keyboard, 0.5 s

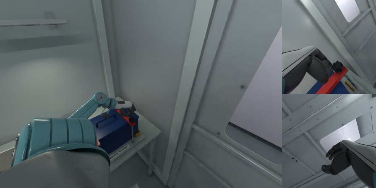R 567 433 -250, 53 85 -3, 75 -46 47, 30, tips 15 24 124, 21 69 125, 4 69 125. L -54 510 541, 34 94 5, -86 33 -39, 0, tips 21 -44 80, 17 -49 125, 6 -44 75. Base. Head 57 33. Camera 1460, 0 54 84, 100 0 0

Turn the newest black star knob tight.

L> d9 f1 s9 q2
